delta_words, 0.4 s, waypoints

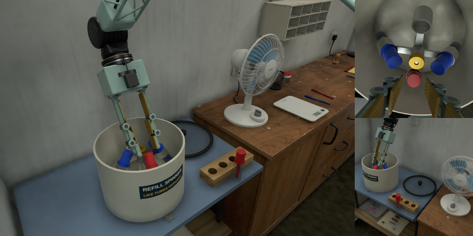R -95 444 572, 30 87 -40, 80 0 60, 49. Camera 658, 0 52 85, 100 0 0

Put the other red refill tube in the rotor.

R right 68 up 49 away 23 ccw 1
